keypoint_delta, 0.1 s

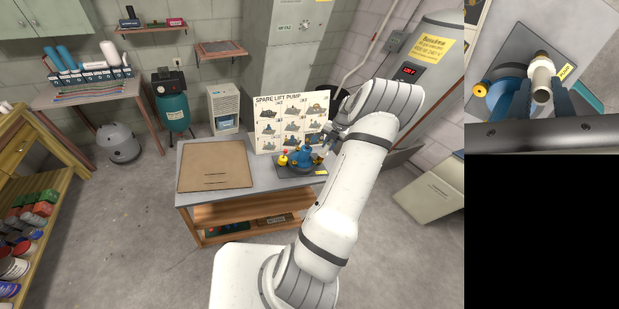R 471 586 590, 0 100 0, 73 0 -69, 24. Base. Camera 730, 0 74 67, 100 0 0

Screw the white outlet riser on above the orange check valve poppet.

R500499500503501497496501503 B500500500
